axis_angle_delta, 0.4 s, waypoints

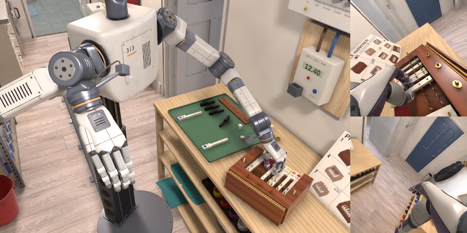R 390 -410 577, 0 0 -100, 94 -34 0, 96, tips 15 -12 123, 21 106 124, 4 106 125, -13 107 122, -28 104 102. L 630 222 109, 3 -3 -100, -98 22 -4, 9, tips 15 -32 124, 23 -56 126, 6 -56 125, -10 -43 56, -22 -42 50. Base. Camera 741 -711 1056, -43 66 -61, 84 55 0

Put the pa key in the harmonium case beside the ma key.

right position: 0.0 0.0 0.0
left position: 0.0 0.0 0.0; gripper: 1.4; thumb: 0.0 0.1 0.0; index: 0.0 -0.3 0.0; middle: 0.0 -0.3 0.0; ring: 0.0 0.1 0.0; little: 0.1 0.0 0.0
base: 0.0 0.0 0.0
